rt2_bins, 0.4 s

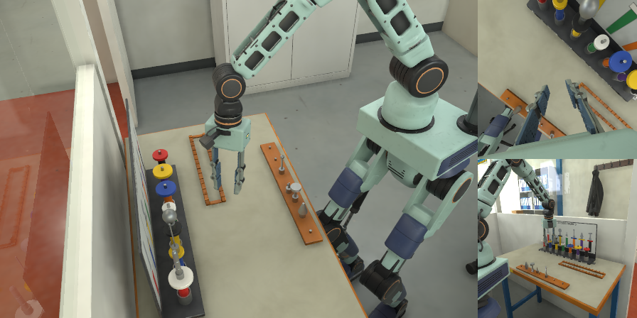R 535 -124 159, 12 7 -99, 60 -80 2, 42. Base. Camera 922 559 946, -39 -63 -67, -83 56 -4

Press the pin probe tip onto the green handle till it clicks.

0 54 131 112 129 127 181 177 128 128 128
